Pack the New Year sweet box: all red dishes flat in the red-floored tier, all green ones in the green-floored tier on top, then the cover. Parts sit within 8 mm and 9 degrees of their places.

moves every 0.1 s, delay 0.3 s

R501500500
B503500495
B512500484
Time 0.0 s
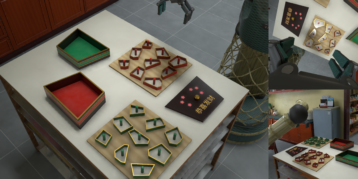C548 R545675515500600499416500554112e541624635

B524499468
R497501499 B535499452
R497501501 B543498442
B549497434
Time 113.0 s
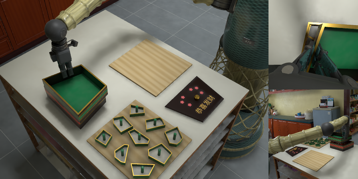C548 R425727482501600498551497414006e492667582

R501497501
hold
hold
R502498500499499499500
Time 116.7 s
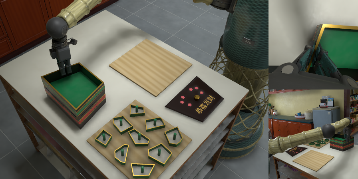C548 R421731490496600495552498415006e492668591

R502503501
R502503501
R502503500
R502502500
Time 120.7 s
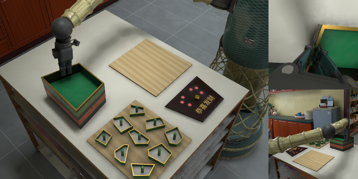C548 R421732490490599492552499414006e492668595

hold
hold
hold
hold
R501491499501498501500
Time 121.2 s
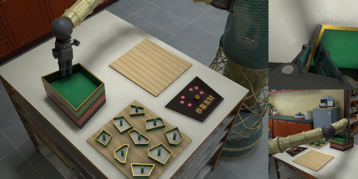C548 R421732490489599493552500414023e492668595

R502480499502498501540
R503465498501500501540
R504453497501503500540e504485496
R507446494501507499540
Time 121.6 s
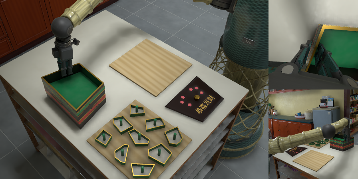C548 R421728490488599494553501415023e492666594

R511446490501512499540
R517451484501516499540
R523458478501519498527e508479479
R529468472500520498500e506484476
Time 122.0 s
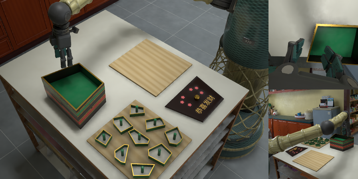C548 R423710488489599496547501412075e493660592

R533480467500519498500e506487475
R536490465501519498500e507488475
R537495464501519498500e506491473
R538498463500519498500e506493474
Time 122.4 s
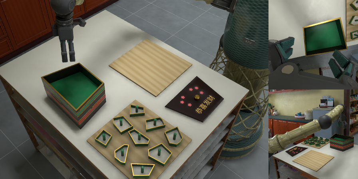C548 R435693476491600499517501401112e497650581

R538500463499519499500e506493473
R538500463499519498500e508492474
R538500463499519498500e509493473
R538500463499519498500e509494473
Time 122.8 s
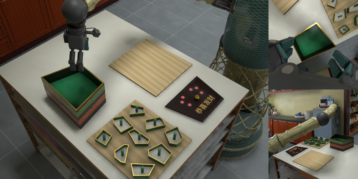C548 R449692462494600502492501400112e499647573

R538500464499519498500e510494472
R538499464499519498500e511494472
R538499464499519499500e511495472
R538499463499518499500e512495472
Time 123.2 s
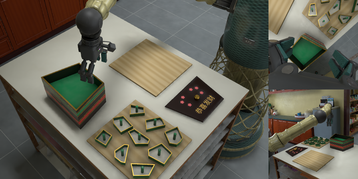C548 R465692446497600502464500407112e503644561

R538500463498515499500e513495471
R534500467498510499500e513496474
R529499473499506499500e511498477
R521499480
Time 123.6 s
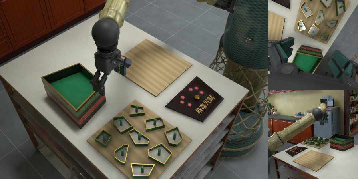C548 R483692429499600501438500422112e510641545

R514500486
R507500493500500500500
hold
hold
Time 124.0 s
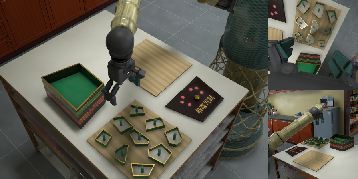C548 R493692419500600500433500425112e514640537

hold
R501500500
hold
R500501500
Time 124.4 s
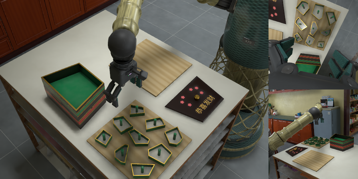C548 R493692419500600500433500426112e514640537

hold
hold
hold
R490499496500502500460
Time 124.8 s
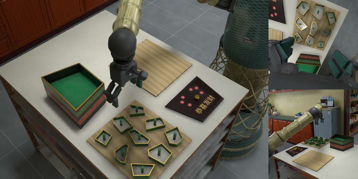C548 R494692419500600500433500425112e514640537

R479500492500505500460
R473501488500510500460
R471501488500515501460
R472503489500519501460e507513479
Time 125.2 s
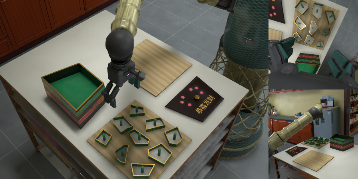C548 R489692417500600500431500428094e515641534

R476509491500520501471
R480518492500520501500
R485523494500519501500
R490525495500519501500
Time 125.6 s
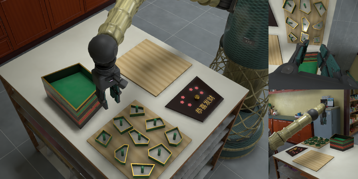C548 R477694412501600500415501448028e518646525

R492526496500519501500
R494527497500519501500
R494527498499520501500e494513500
R496528499499520500500
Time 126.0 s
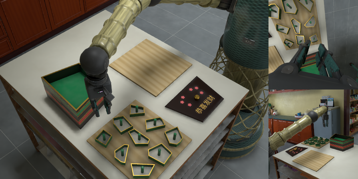C548 R472703410500600501404500471028e519650521

R497528499500519500500
R498528499500519500500
R499528499500519500500
R499528500500519500500
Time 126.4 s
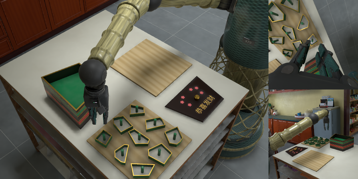C548 R469717409500600500400500504028e517657519

R499528499500519501500
R500530499500517501500e496513499
R500530500500514500500
R500525501500508500500
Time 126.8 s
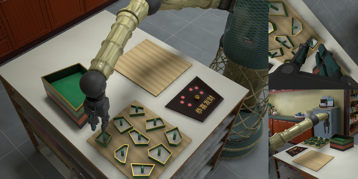C548 R468730409500600500405500532028e516661518

R500517500500503500500
R501508500
hold
hold
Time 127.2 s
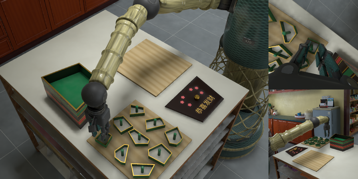C548 R468741409500600501411500545028e515666518

hold
hold
hold
hold
R500498499
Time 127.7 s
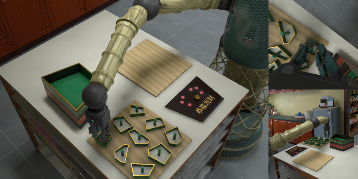C548 R468741409500600500411500545028e515666518

hold
hold
R501500501
R501504500
R501510498
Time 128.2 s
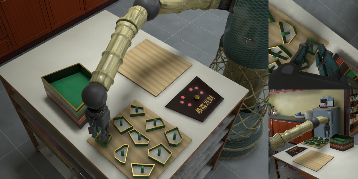C548 R468741409500600500411500545028e515666518

R502515497
R501514499
R501509501
R500503501
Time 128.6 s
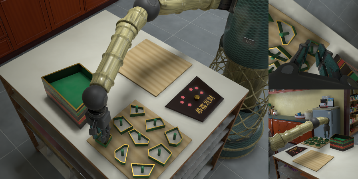C548 R469745408500600500411500545028e515668517

hold
R501500499500500500472
hold
hold
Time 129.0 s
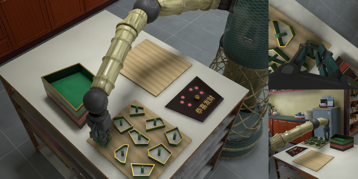C548 R468747408500600500411500545028e515669517

hold
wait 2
R500489500
R500476500
R500462502e501485505
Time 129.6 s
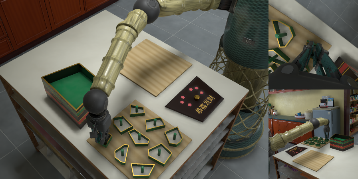C548 R469747408500600500411500545011e515669517

R500453504500501500500e501481507
R498449509500502500500e500476511
R496451515500502500500
R493456525500502500500
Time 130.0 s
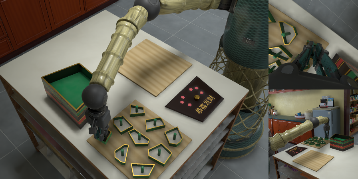C548 R468736409500600500411500545011e515663519

R490463535500503500500
R488475543501503500500
R487485548501503499500e482486548
R486494550501503499500e481492550
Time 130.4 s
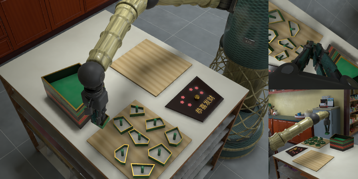C548 R466716417500600500412500548011e513650530

R486498551500503499500e483493551
R486501550500503500500e486494548
R488501546500503500500e488497544
R490502539e491499537
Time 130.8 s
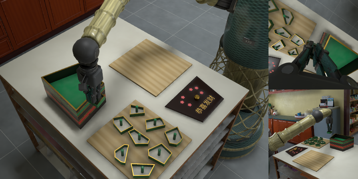C548 R460710438500600500415500552011e505645551

R491504532501501500500e493501529
R494505522
R497505513
R500503505
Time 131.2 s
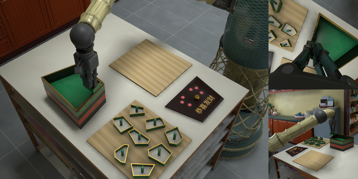C548 R455711456500600499416500555011e501644568

hold
hold
hold
R502500500500501500500
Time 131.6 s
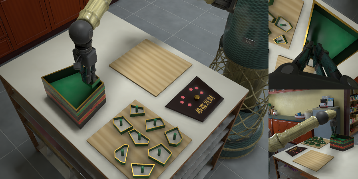C548 R454714461500600500417500555011e500645571

R503502500
R502507500500501500500
R501511500
R501514500
R502515500
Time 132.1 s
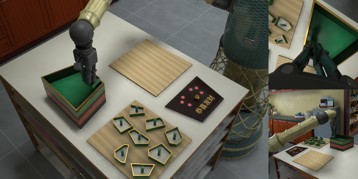C548 R454714461500600500417500556011e500645572

R502516500
R502516500
R502515500e497508501
R503513501e497507503
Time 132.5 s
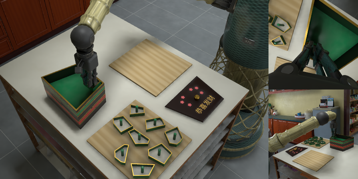C548 R454721461500600500417500556011e499647571

R503511501e498505502
R503508500
R502506500
R501503500
